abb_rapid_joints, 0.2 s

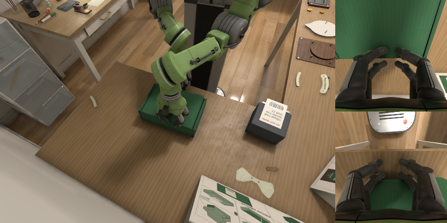R joints -36 -29 47 88 130 134 78, 329 -19 829, 0 0 -100, 4 100 0, 33, tips 18 -25 146, 18 24 147, -18 25 147, -18 -25 147. L joints -19 10 41 55 129 135 56, 542 42 889, 0 0 -100, 4 100 0, 16, tips 18 17 146, 18 -16 146, -18 -17 147, -18 17 147. Torso joints 744. Base. Camera 830 180 1463, -46 -25 -85, -39 92 -6
T_ROB_R: MoveAbsJ [-35.6,-29.1,46.5,88.0,130.5,133.9,78.3], vmax, fine, tool0;
T_ROB_R: g_MoveTo 33.4;
T_ROB_R: Set_thumb [18.1,-24.9,146.4];
T_ROB_R: Set_index [18.4,24.5,146.9];
T_ROB_R: Set_middle [-18.4,25.2,147.0];
T_ROB_R: Set_ring [-18.4,-24.9,146.8];
T_ROB_L: MoveAbsJ [-18.7,10.5,41.2,54.8,129.3,135.5,55.5], vmax, fine, tool0;
T_ROB_L: g_MoveTo 16.3;
T_ROB_L: Set_thumb [18.4,16.7,146.2];
T_ROB_L: Set_index [18.4,-15.6,146.0];
T_ROB_L: Set_middle [-18.4,-16.7,146.5];
T_ROB_L: Set_ring [-18.4,16.9,146.6];
Set_torso [744.0];
Set_base [0.0,0.0,0.0];

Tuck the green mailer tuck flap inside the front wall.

T_ROB_R: MoveAbsJ [-36.4,-30.0,45.8,89.1,130.9,133.2,79.8], vmax, fine, tool0;
T_ROB_R: Set_index [18.4,25.1,146.5];
T_ROB_R: Set_middle [-18.4,26.9,147.4];
T_ROB_R: Set_ring [-18.4,-24.2,146.9];
T_ROB_L: MoveAbsJ [-18.7,10.0,40.3,55.5,130.1,134.3,56.5], vmax, fine, tool0;
T_ROB_L: g_MoveTo 21.3;
T_ROB_L: Set_thumb [18.5,17.6,146.8];
T_ROB_L: Set_index [18.4,-19.0,147.5];
T_ROB_L: Set_middle [-18.4,-17.1,145.9];
T_ROB_L: Set_ring [-18.4,16.9,146.7];
